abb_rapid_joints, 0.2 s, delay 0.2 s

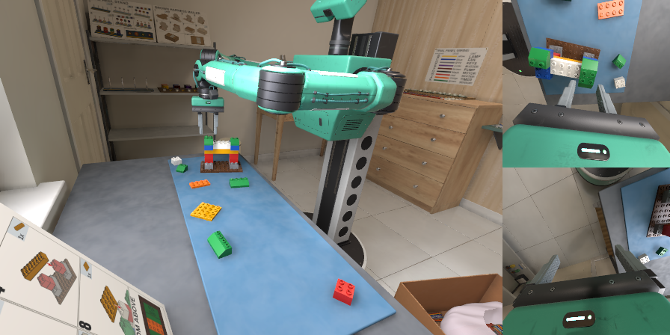R joints 100 67 -90 124 -83 96 -113, 463 -320 192, 0 -1 -100, 18 98 -1, 110. L joints 91 9 -88 91 91 -92 -22, 542 -75 152, 0 0 -100, 97 -24 0, 41. Torso joints 516. Base. Camera 776 788 401, -40 -82 -40, -91 42 6
T_ROB_R: MoveAbsJ [99.6,67.4,-90.0,123.6,-82.7,96.0,-112.9], vmax, fine, tool0;
T_ROB_R: g_MoveTo 110.0;
T_ROB_L: MoveAbsJ [91.3,8.6,-87.7,90.8,91.1,-92.5,-21.6], vmax, fine, tool0;
T_ROB_L: g_MoveTo 41.4;
Set_torso [516.4];
Set_base [0.0,0.0,0.0];

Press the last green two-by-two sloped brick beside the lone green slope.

T_ROB_R: MoveAbsJ [99.7,67.4,-90.0,123.5,-82.6,96.0,-113.0], vmax, fine, tool0;
T_ROB_L: MoveAbsJ [91.9,8.3,-86.8,88.1,91.6,-93.6,-4.1], vmax, fine, tool0;
T_ROB_L: g_MoveTo 44.4;
